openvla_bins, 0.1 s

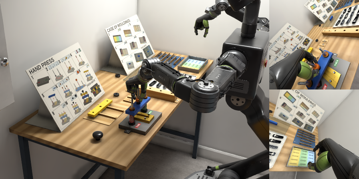R 396 -332 2089, -3 91 42, -69 -32 65, 27, tips 15 18 125, 15 75 126, 7 44 74, -10 40 66, -21 39 60. L 17 37 1556, -2 89 46, 56 39 -73, 17, tips 15 -30 124, 24 -62 125, 6 -62 125, -10 -43 56, -22 -42 51. Base. Camera 828, 2 -90 -43

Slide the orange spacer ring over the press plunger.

128 128 128 128 128 128 72 128 128 128 128 128 128 128 128 128 128 128 128 128 128 128 128 128 128 128 128 128 5 128 128 128 128 128 128 128 128 128 128 128 128 128 128 128 128 128 128
